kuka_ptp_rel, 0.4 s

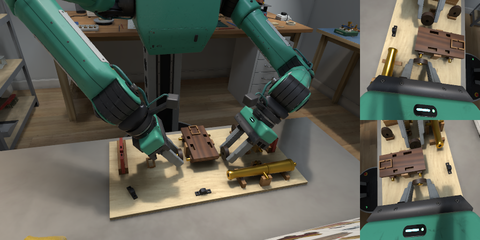R joints -67 146 37 93 -18 33 -83, 631 -152 48, 4 60 -80, 100 -6 1, 37. L joints 56 21 -55 83 -98 77 -45, 642 -9 36, -4 -61 -79, -100 6 0, 37. Torso joints 522. Base. Camera 1054 -293 462, -78 27 -57, 30 95 5

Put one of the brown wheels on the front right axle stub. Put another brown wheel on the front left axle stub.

R: PTP_REL {A1 2.24, A2 -1.05, A3 -0.57, A4 1.20, A5 -0.21, A6 1.07, A7 0.60}
R: GRIP(26.8)
L: GRIP(26.7)
